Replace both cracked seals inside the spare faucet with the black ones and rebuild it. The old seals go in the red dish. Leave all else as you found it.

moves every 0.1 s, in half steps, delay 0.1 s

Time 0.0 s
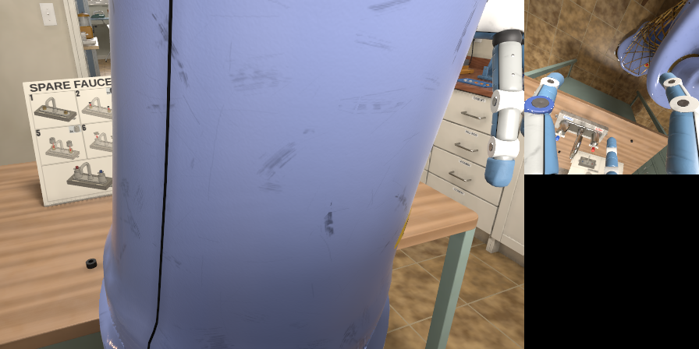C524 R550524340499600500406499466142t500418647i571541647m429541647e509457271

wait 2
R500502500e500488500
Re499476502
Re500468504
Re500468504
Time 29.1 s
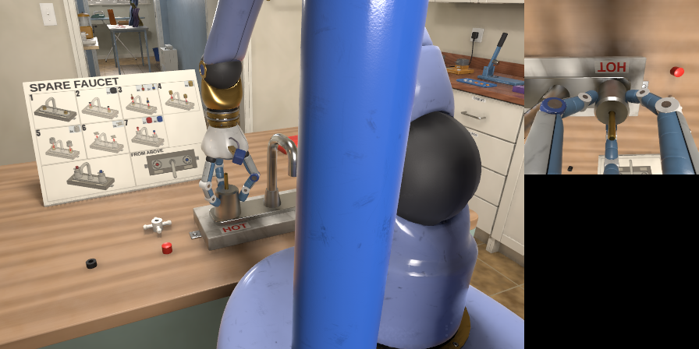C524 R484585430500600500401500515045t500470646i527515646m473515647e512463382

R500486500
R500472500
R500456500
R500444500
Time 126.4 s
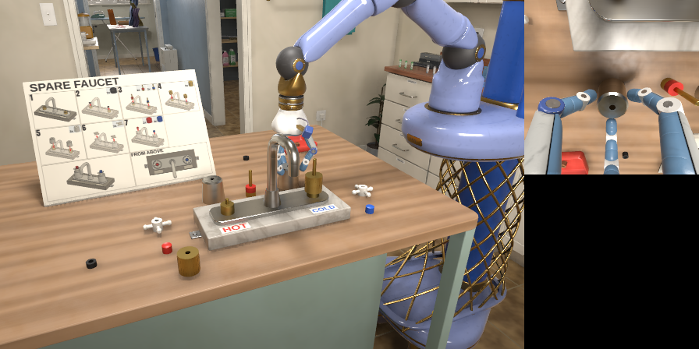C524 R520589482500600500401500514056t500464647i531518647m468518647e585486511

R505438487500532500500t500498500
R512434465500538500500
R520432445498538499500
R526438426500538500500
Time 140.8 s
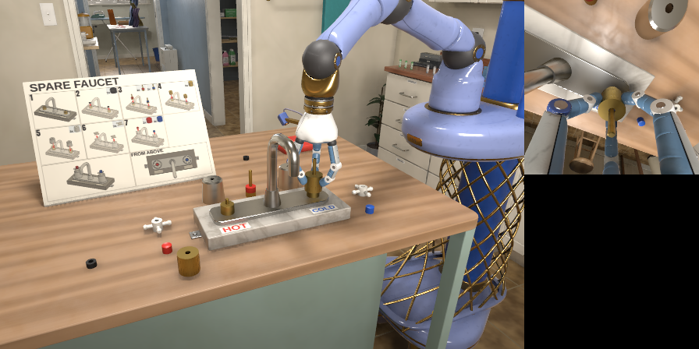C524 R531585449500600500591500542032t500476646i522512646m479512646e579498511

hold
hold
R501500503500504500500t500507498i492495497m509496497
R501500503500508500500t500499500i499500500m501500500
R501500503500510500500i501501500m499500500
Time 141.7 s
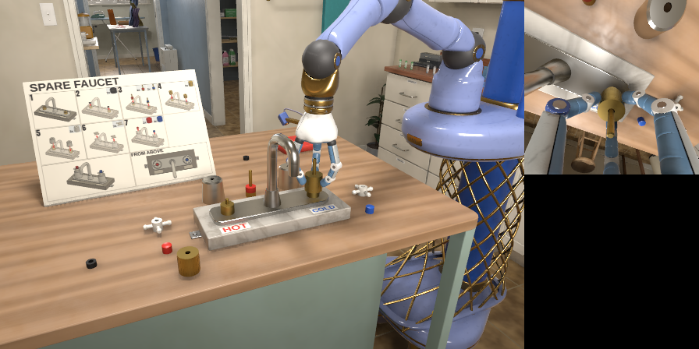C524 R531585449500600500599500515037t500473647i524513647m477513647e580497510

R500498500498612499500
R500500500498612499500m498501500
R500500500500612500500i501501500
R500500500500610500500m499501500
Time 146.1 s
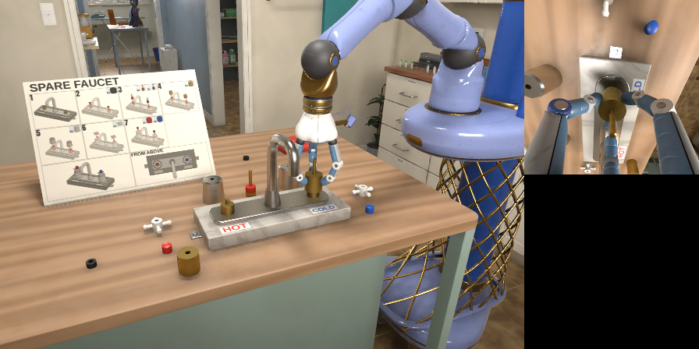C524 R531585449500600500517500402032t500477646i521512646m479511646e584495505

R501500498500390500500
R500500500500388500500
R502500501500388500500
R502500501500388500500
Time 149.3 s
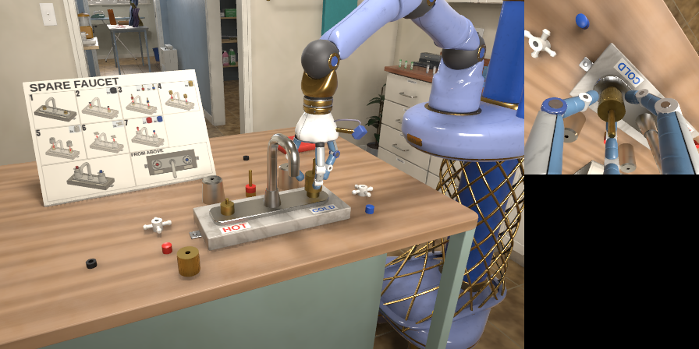C524 R531584449500600500408500461044t500470647i526515646m474515647e590494498

R500500500498612499500
R502500501500612500500
R502500501500610500500
R500500500500610500500
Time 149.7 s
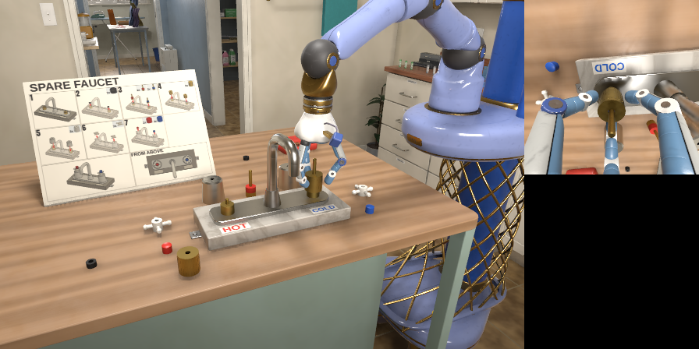C524 R531585449500600500409501541044t500470647i526515646m474515647e593494495

R500500500500604500500
R500500500500566500500
R500498500499524502500
hold
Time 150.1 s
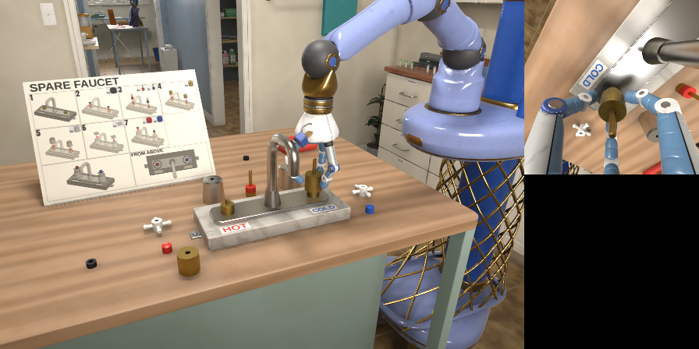C524 R531585449500600500448500586044t500470647i526515646m474515647e594495493

hold
R500500500500498500500t500503500i499499500m503499500
R500500500500496500500t500505500i497498500m505497500
R502500501500494500500t500505500
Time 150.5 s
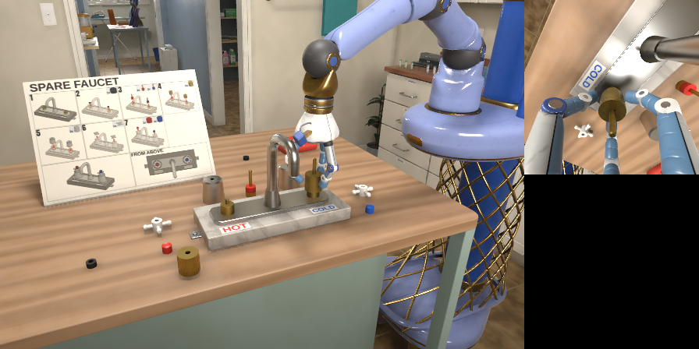C524 R531585449500600499448500585042t500471647i526515646m475515647e594495493

R502500501500494500500t500505500i497498500m505497500
R500500500500496500500t500505500i497498500m505497500
R498500499500488500500t500505500i496498501m501500500
R499500502502450501500t500504498i496497498m506497497
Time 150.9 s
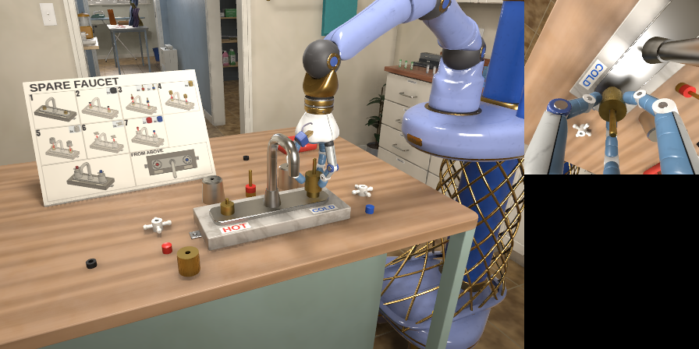C524 R531585449500600500444500583034t500476647i523514647m478512648e594495493

R499500502502412501500t500507496i491494495m512493494
R499500502501392498500t500512494i486490492m519490491
R498498499501388498500t500513494i485491492
R498498499500388500500i486491493
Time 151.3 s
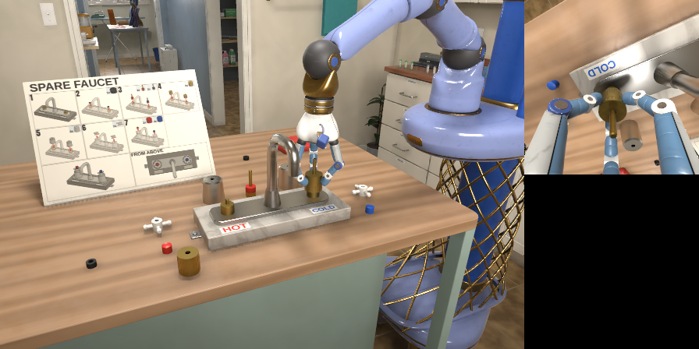C524 R531585450500600500406500533032t500477646i522512646m479511647e591494496

R500498500500388500500i486492494
R500498500500388500500m518492492
R498498499500388500500t500512495
R498498499500388500500
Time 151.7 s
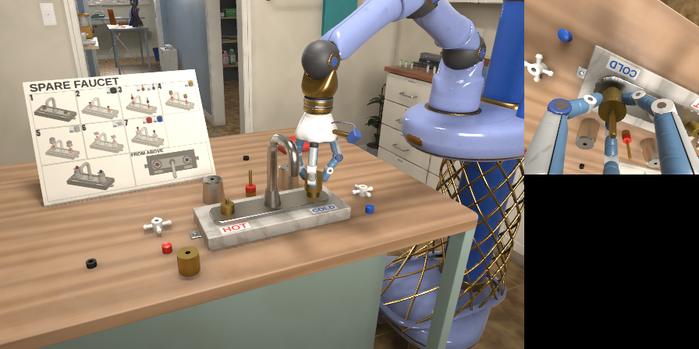C524 R531585450500600500412500452032t500477646i521513646m479511647e589494500

R498498499500388500500
R500498500500388500500
R501498498500388500500
R501498498500388500500
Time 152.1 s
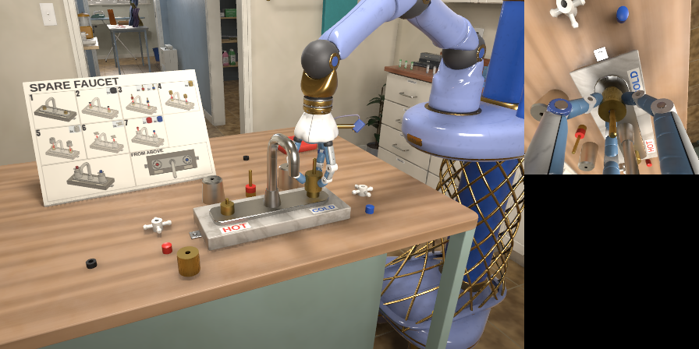C524 R531585450500600500476500403032t500477646i522512646m479511647e586494503

R500498500500390500500
R500500500502388501500
R500500500502388501500
R502498501500388500500
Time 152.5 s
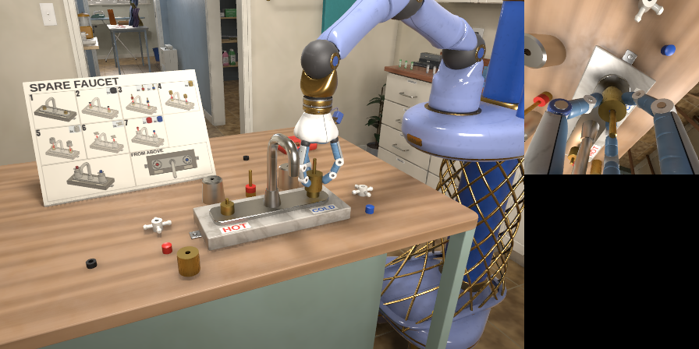C524 R531585449500600500555500417032t500477646i522512646m479511647e583496506

R502500501500388500500
R502500501500388500500
R502500501502388501500
R502500501502388501500
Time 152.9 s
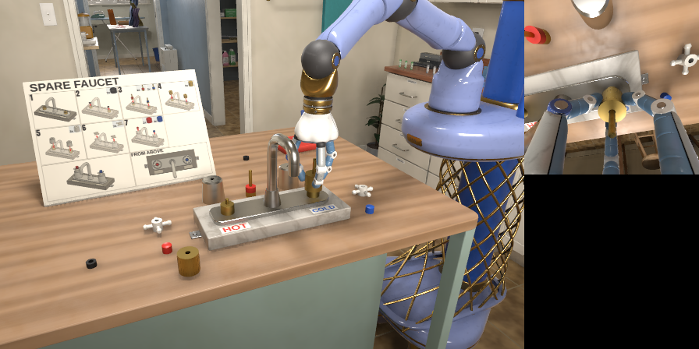C524 R531585449500600500599500484032t500477646i521512646m479511647e580497509

R501500503500396500500
R501500503500434500500
hold
hold
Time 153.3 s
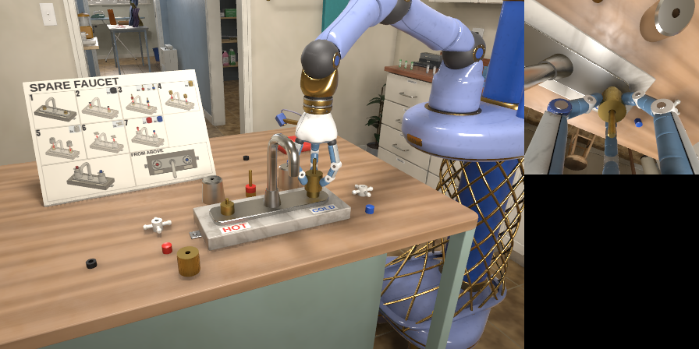C524 R531585449500600500590500543032t500477646i521512646m479511647e579498511

Rm518493492
Rt500509496i489494495m514495494
R501500503500504500500t500503499i496498499m505498498
R501500503500508500500t500499500i501500500m499500500
R499500502500510500500t500499500i501501500
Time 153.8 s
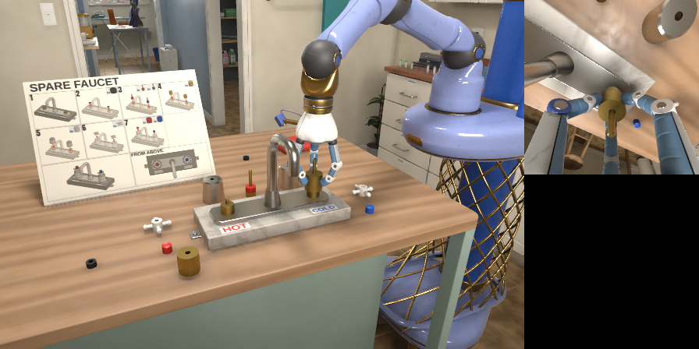C524 R531585449500600500591500541034t500475646i522512646m478512647e579498511

R499500502500518500500t500499500i502502500m499501500
R500500500500552500500t500498500i502502500m499501500
R500500500500590500500t500496500i503502500m497502500
R500500500500608500500i501501500
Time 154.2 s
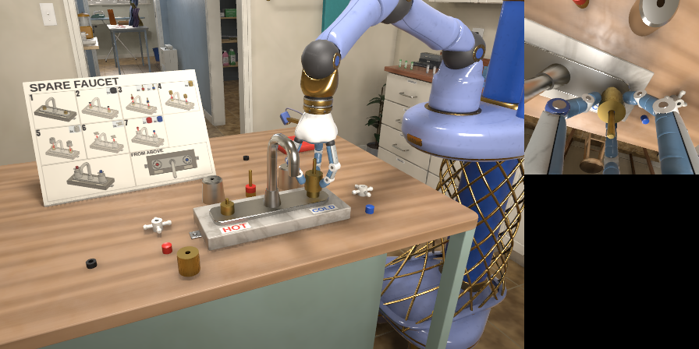C524 R531585449500600500600500505039t500473647i524514646m476513647e580497510

R500498500498610499500i501500500m497501500
R503498499498610499500t500499500m498501500
R502500501500612500500t500499500i501500501
R500500500500612500500
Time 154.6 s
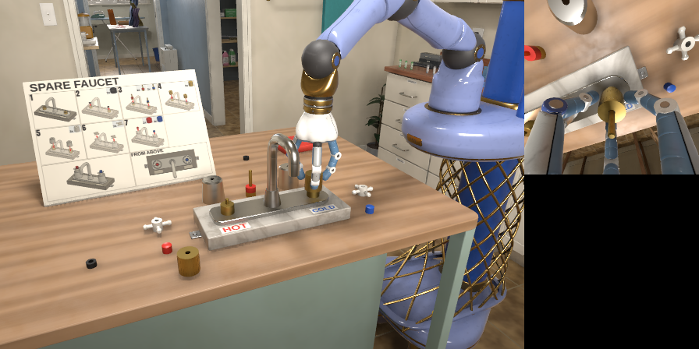C524 R531585449500600500578500438043t500471647i525514646m473514647e582496508

R500498500498612499500i501501500
R500498500498610499500m500501500
R500500500500610500500
R500500500500610500500
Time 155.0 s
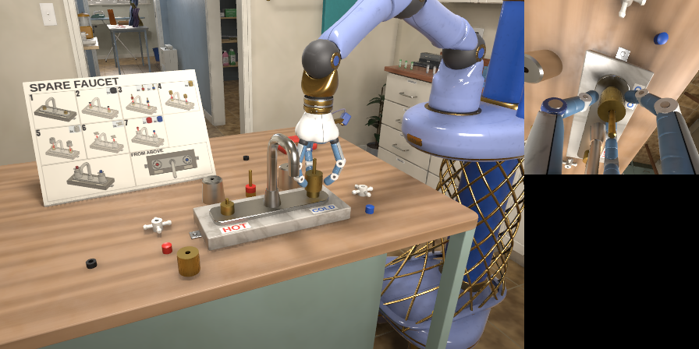C524 R531585450500600500497500400045t500470647i526515646m473515647e586494503

R500500500498610499500
R500498500498612499500
R500498500500612500500
R500500500500610500500
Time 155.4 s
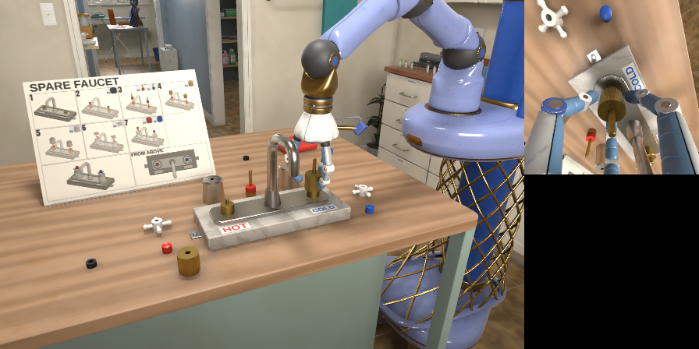C524 R531584449500600500424500435045t500470647i526515646m473516647e588494500

R500500500498610499500
R502500501498612499500
R502500501500612500500
R500500500500610500500
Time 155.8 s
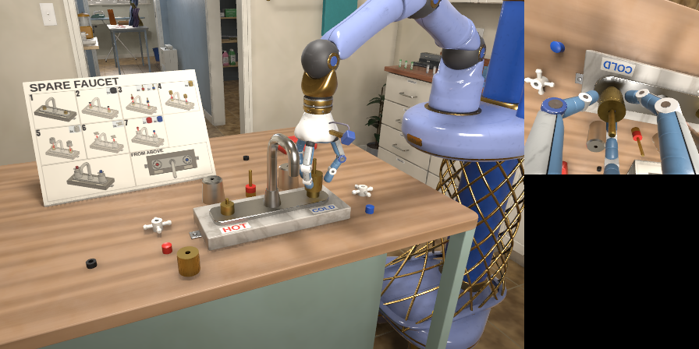C524 R531585450500600500401500511045t500470647i526515646m473516647e591494497

R500500500500610500500
R500500500500612500500
R503500499499604502500
R500498500499564502500
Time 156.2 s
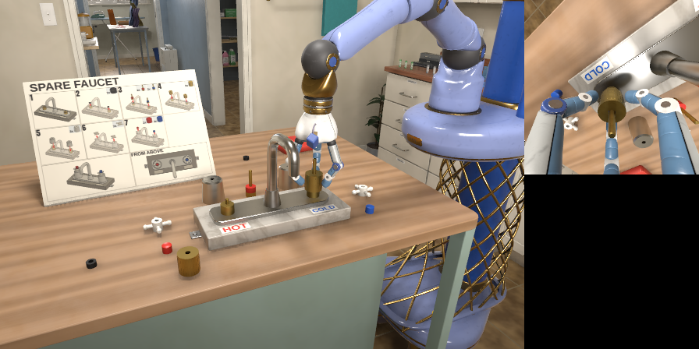C524 R531585449500600500439500580045t500470647i526515646m473516647e594495493

R499498502500524500500
hold
hold
R500498500500496500500t500503500i498499500m503498499
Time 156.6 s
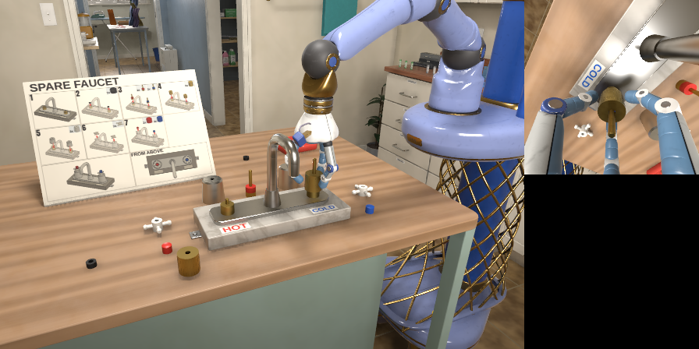C524 R531585449500600500448500586045t500470647i526515646m473516647e594495493

Rt500505500i497498500m505497499
R500500500499496502500
R500500500499494502500t500505500i497498500m504498500
R500500500500494500500t500501500i497498500m504498500
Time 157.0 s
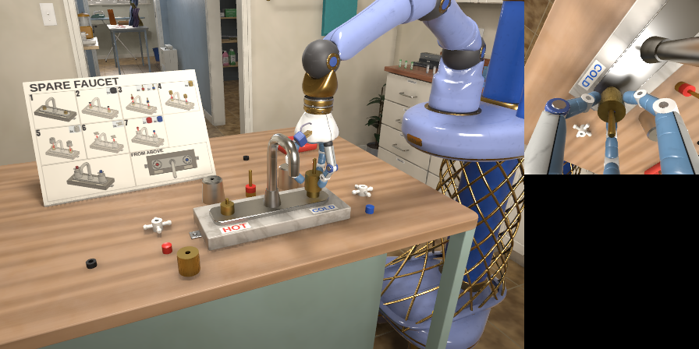C524 R531585449499600500445500584037t500474647i524514646m477513646e594495493

R500500500500488500500i496498500m499500500
R500500500500456500500t500502499i499500500m502499499
R500500500500422500500t500507498i494496498m508496497
R499500502500404500500t500511496i488493494m514493494
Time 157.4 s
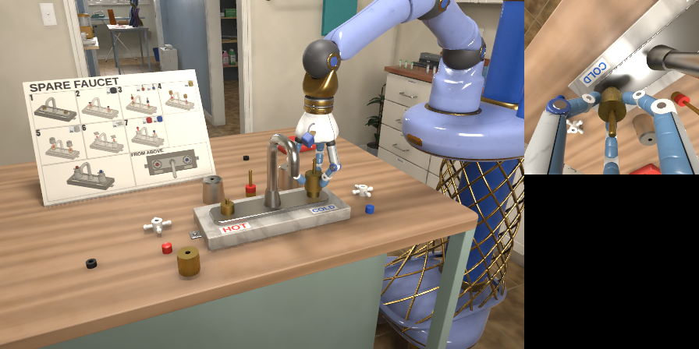C524 R531585449500600500422500563035t500476646i522513647m477513646e593494494

R499498502500400500500t500514494i484490492m517490492
R499498502500400500500t500513495
R500498500502400501500i486491493m516492493
R500498500502398501500
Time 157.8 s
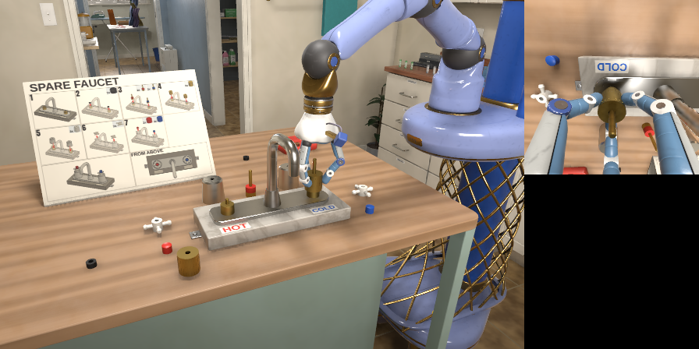C524 R531585449500600500400500493032t500477646i520512646m478511646e591494498

R497498501501398498500
R499498502501400498500
R500500500500408500500
R500500500500442500500
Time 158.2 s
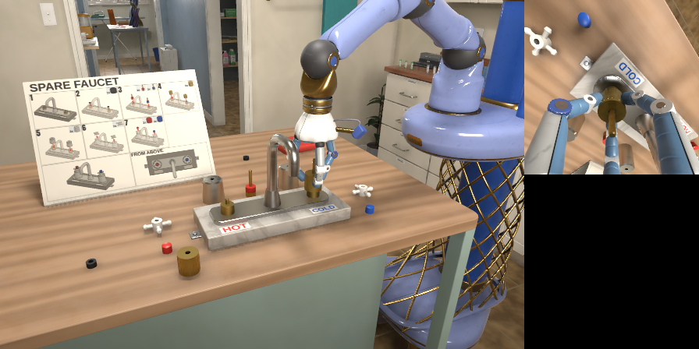C524 R531585449501600500430500429032t500477646i521512646m479512646e588494501

R500498500500478500500
Rt500511496i488494495m512492495
Rt500509496i490496496m510494496
hold
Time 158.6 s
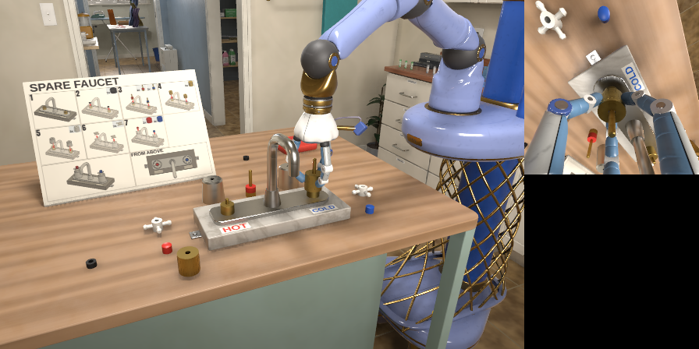C524 R531585449501600500437500422032t500476646i521512646m479512646e587494501

hold
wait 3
R500496500
R500492500
R500488500
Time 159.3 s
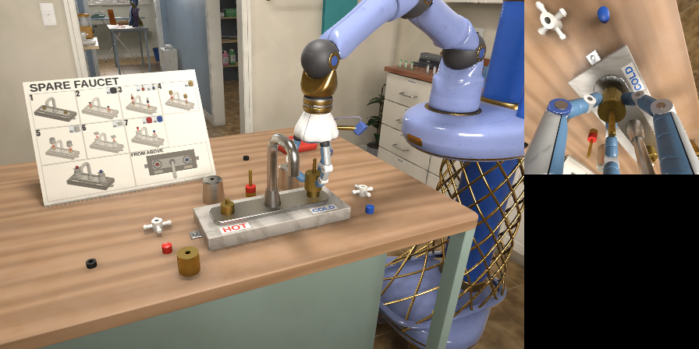C524 R531584449501600500437500422032t500477646i521512646m479512646e587494501

R500488500
R500492500
hold
hold
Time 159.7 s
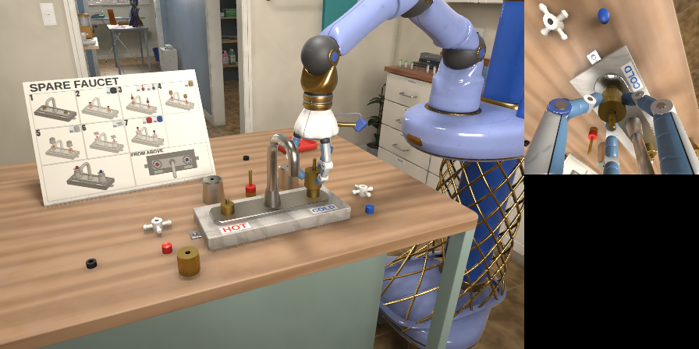C524 R531583449501600500437500422032t500477646i521513646m479512646e588494501

R500486500t500510496i489494495m513492494
R500474500t500511495i487493494m514491493
R500462500t500513495i486492493m516490492
R502454501
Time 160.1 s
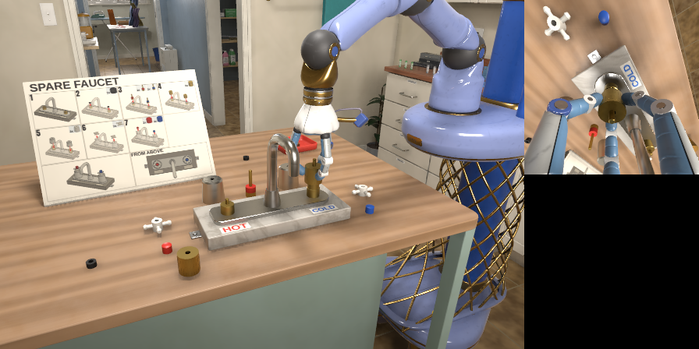C524 R531578449500600500437500422032t500477646i521513646m479512646e588492502

R501442503m516491492
R499434502i486492494
R500440500
R501450503500502500500
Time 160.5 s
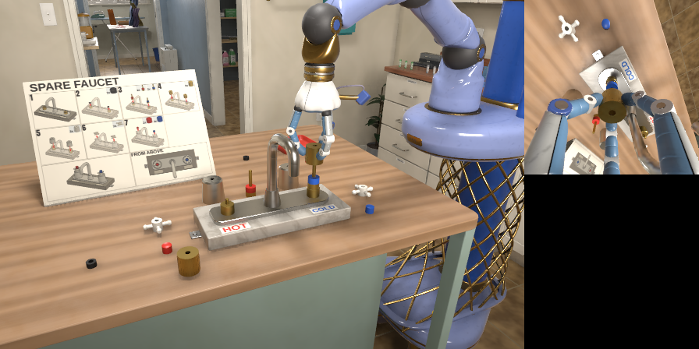C524 R531566449500600500437500422032t500477646i521513646m479512646e590488503

R509464521500510500500
R517478545500518500500
R523500567500522500500
R529522581501524498500e532440537
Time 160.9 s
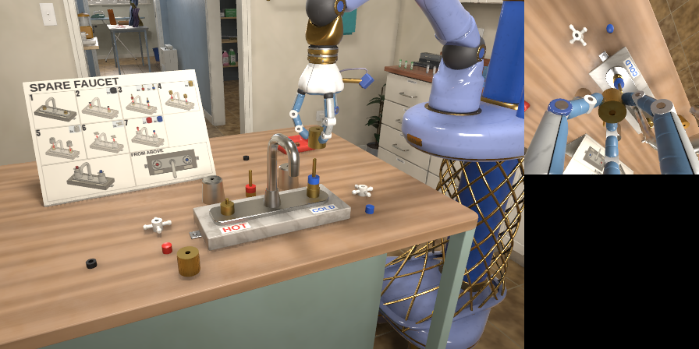C524 R534562458500600499429500430032t500477646i521513646m479512646e594478509

R533540588501524498500
R533552588500522500500
R529566581502522501500
R527574573503524499500
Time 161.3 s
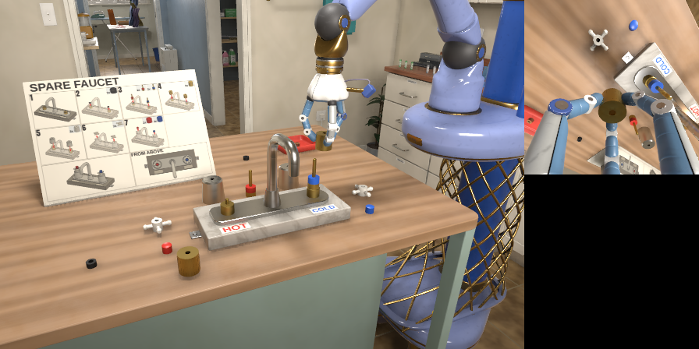C524 R541573476500600500418499443032t500477646i521513646m479512646e599469516

R522582557501522498500
R515584544500522500500
R510576528500524500500
R506564514500522500500
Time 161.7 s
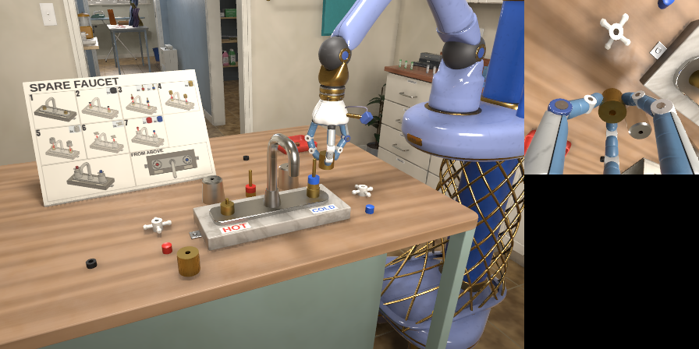C524 R544591486500600500409500458032t500477646i521513646m479512646e596472515

R502546505500512500500
R502528501500504500500
R500514500
R500504500
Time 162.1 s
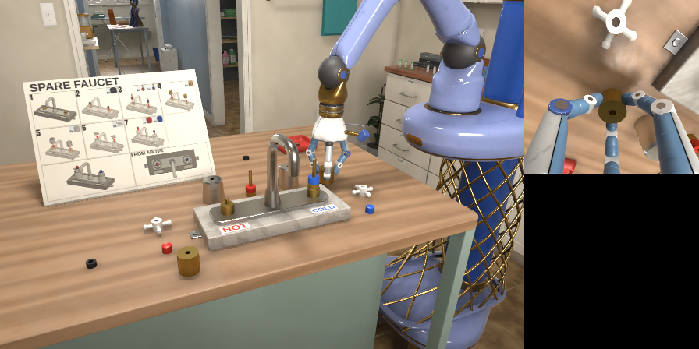C524 R545598486500600500407500463032t500477646i521513646m479512646e593476513

R500500500
hold
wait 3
R500500500500498500500t500506497i493496497m508495496
Rt500500501i499500500m501500500
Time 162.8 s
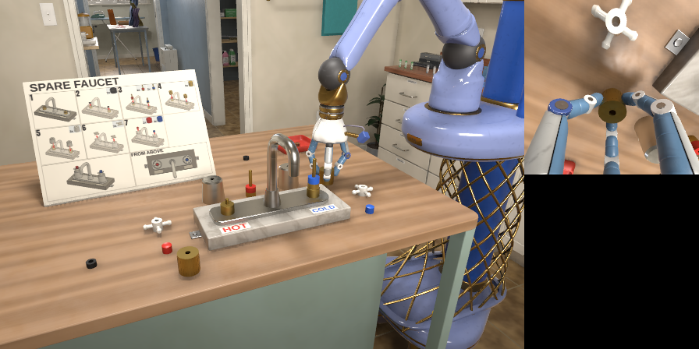C524 R545598486500600500407500463032t500477646i521513646m479512646e593476513

R500498500t500499500i501500500m499500500
R500496500500502500500t500499500i501501500m499501500
R500488500t500498499i502501499m499501499
R500478500t500498500i502501500m498501500
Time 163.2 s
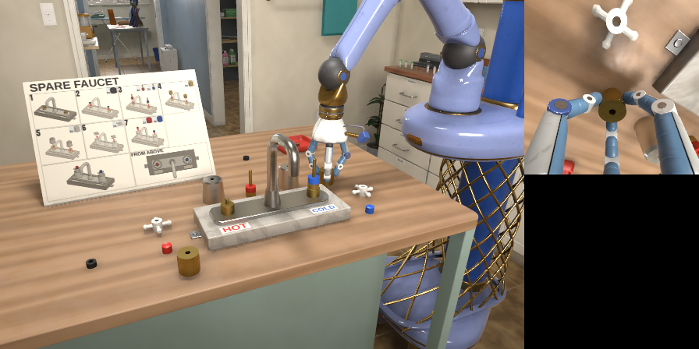C524 R545598486500600500407500463036t500475647i523514646m477513647e593475513

R502468501t500492500i505503500m495503500
R502460501500502500500t500493500
R499452497500510500500t500495500i504501500
R496444491500518500500
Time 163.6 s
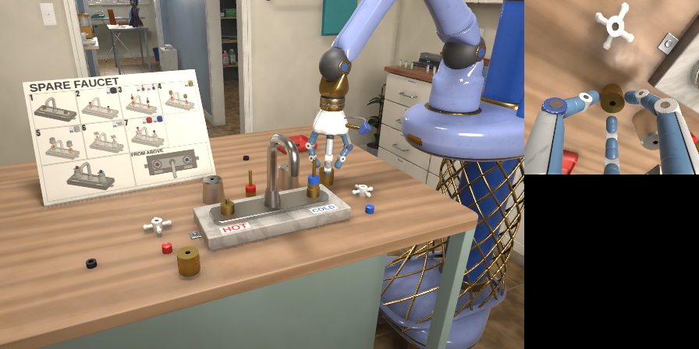C524 R545592486500600500407500464045t500469646i526516646m474516646e596472515

R491436475500522500500
R486430458501522498500
R479432441501524498500
R474440430500524500500
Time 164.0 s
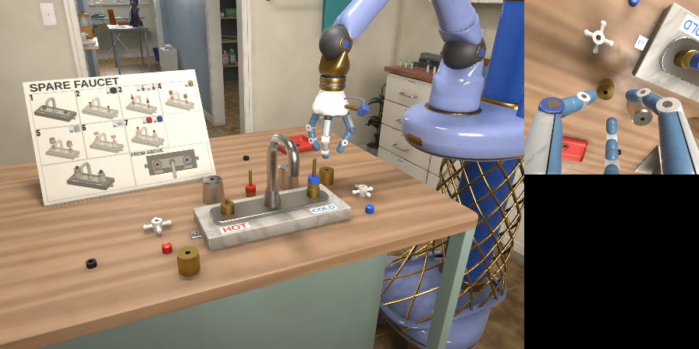C524 R542577480500600500402500480049t500468646i528516646m472516646e601469513

R471450419500524500500
R468460415500522500500
R469474413500522500500
R472486417499524502500
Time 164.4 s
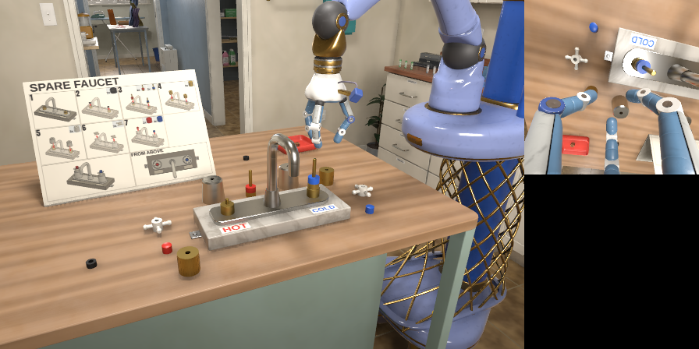C524 R536566463501600501400501497049t500468646i528516646m472516646e598478504

R475504432497524501500
R483518450497522501500
R489532474
R496540491499504502500
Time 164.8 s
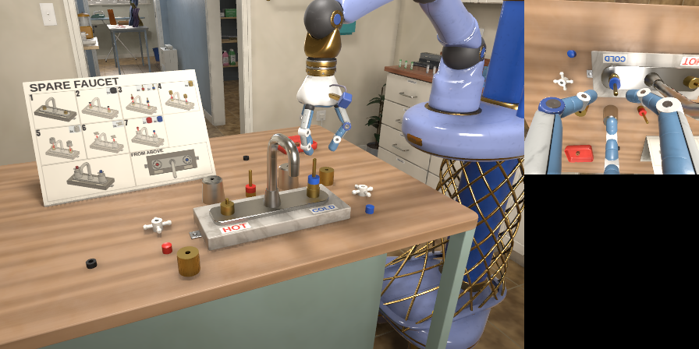C524 R531568450500600500401500514049t500468646i528516646m472516646e594489498

R498540499
R500534500
R500524500
R502514501
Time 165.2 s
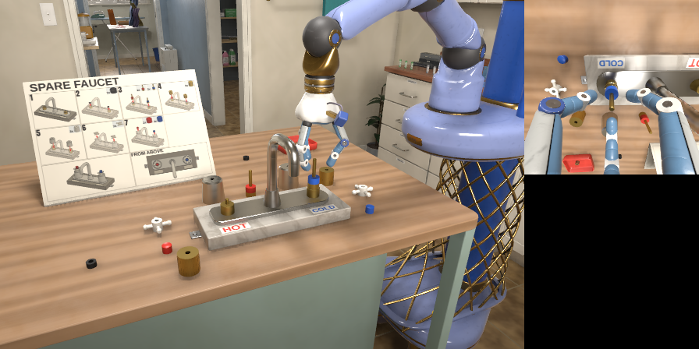C524 R531576449500600500401500514049t500468646i528516646m472516646e593491497

R500506500
hold
R500500500
hold
